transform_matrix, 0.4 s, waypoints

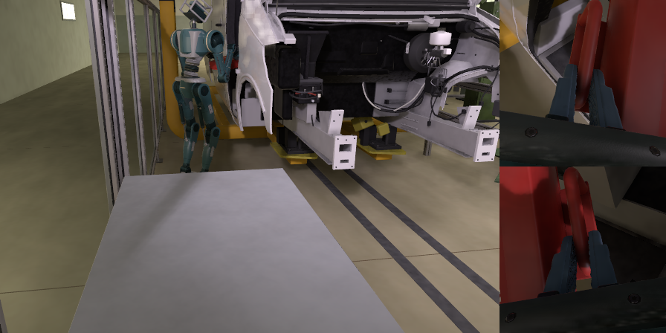R 467 -144 224, 77 13 -62, 4 -99 -16, 14. L 469 159 221, 77 -13 -63, -4 -99 15, 14. Base. Camera -2450 -2719 518, 72 61 -32, 65 -76 0
right matrix: 0.632 0.036 0.774 0.467 -0.099 -0.987 0.127 -0.144 0.769 -0.157 -0.620 0.224; gripper: 0.014
left matrix: 0.637 -0.042 0.769 0.469 0.092 -0.987 -0.130 0.159 0.765 0.154 -0.625 0.221; gripper: 0.014
base: 0.000 0.000 0.000

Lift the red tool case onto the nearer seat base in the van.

right matrix: 0.722 0.019 0.691 0.556 -0.100 -0.986 0.132 -0.139 0.684 -0.164 -0.711 0.296; gripper: 0.000
left matrix: 0.727 -0.015 0.686 0.560 0.099 -0.987 -0.127 0.161 0.679 0.160 -0.716 0.293; gripper: 0.000
